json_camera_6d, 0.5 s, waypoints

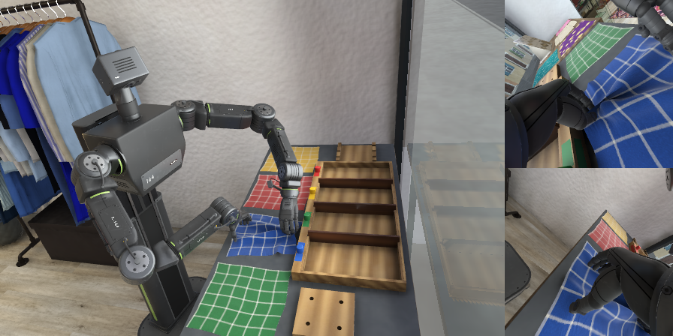R -49 225 1268, 16 83 53, 26 -56 79, 72, tips 13 -3 104, 18 81 105, 3 83 105, -11 83 102, -23 84 88. L 120 216 1235, 15 86 49, 26 -52 82, 1, tips 13 -35 103, 17 -48 105, 3 -49 104, -11 -45 103, -24 -46 92. Base. Camera 844, -15 -86 -49
{"right": {"position": [-0.049, 0.225, 1.268], "rotation": [-0.953, -0.007, 0.304, 0.256, -0.559, 0.789], "gripper": 0.072, "thumb": [0.013, -0.003, 0.104], "index": [0.018, 0.081, 0.105], "middle": [0.003, 0.083, 0.105], "ring": [-0.011, 0.083, 0.102], "little": [-0.023, 0.084, 0.088]}, "left": {"position": [0.120, 0.216, 1.235], "rotation": [-0.954, -0.008, 0.301, 0.261, -0.516, 0.816], "gripper": 0.001, "thumb": [0.013, -0.035, 0.103], "index": [0.017, -0.048, 0.105], "middle": [0.003, -0.049, 0.104], "ring": [-0.011, -0.045, 0.103], "little": [-0.024, -0.046, 0.092]}, "base": [0.000, 0.000, 0.000]}

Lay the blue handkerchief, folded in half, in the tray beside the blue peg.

{"right": {"position": [-0.049, 0.214, 1.293], "rotation": [-0.952, -0.004, 0.306, 0.264, -0.520, 0.812], "gripper": 0.069, "thumb": [0.013, -0.001, 0.104], "index": [0.018, 0.080, 0.105], "middle": [0.003, 0.081, 0.105], "ring": [-0.011, 0.082, 0.102], "little": [-0.023, 0.079, 0.090]}, "left": {"position": [0.120, 0.216, 1.235], "rotation": [-0.951, -0.006, 0.308, 0.267, -0.514, 0.815], "gripper": 0.000, "thumb": [0.013, -0.039, 0.102], "index": [0.017, -0.045, 0.104], "middle": [0.003, -0.047, 0.104], "ring": [-0.011, -0.045, 0.103], "little": [-0.023, -0.046, 0.092]}, "base": [0.000, 0.000, 0.000]}
